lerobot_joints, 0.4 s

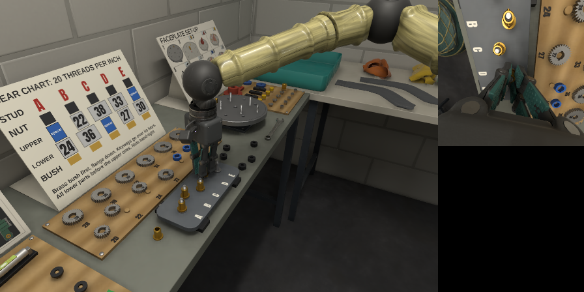R joints 104 33 70 98 -80 -77 -19, 766 -79 48, 0 0 -100, 99 -16 0, 10. Torso joints 564. Camera 356 402 509, 51 -67 -53, -79 -61 1
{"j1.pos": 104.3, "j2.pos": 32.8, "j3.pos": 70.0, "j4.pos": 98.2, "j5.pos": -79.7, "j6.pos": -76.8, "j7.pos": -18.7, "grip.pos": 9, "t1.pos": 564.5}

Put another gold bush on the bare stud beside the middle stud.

{"j1.pos": 104.3, "j2.pos": 32.8, "j3.pos": 70.0, "j4.pos": 98.2, "j5.pos": -79.7, "j6.pos": -76.7, "j7.pos": -18.7, "grip.pos": 22, "t1.pos": 564.5}
